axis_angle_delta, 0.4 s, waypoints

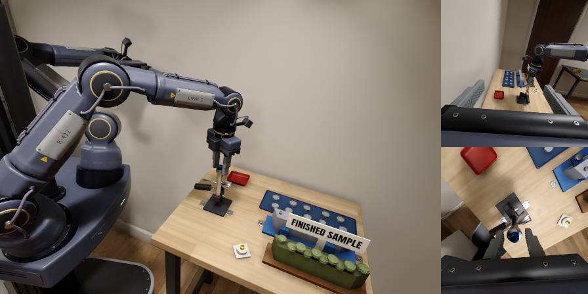R 499 110 174, 0 0 -100, 70 -72 1, 39. L 182 377 378, 93 -34 -13, -32 -94 12, 110. Base. Camera 535 -544 606, -6 88 -48, 99 11 9

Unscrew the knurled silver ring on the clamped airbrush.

right position: 0.0 0.0 -0.4; rotation: 0.55 -0.70 -0.44 0.1; gripper: 0.0
left position: 0.0 0.0 0.0
base: 0.0 0.0 0.0
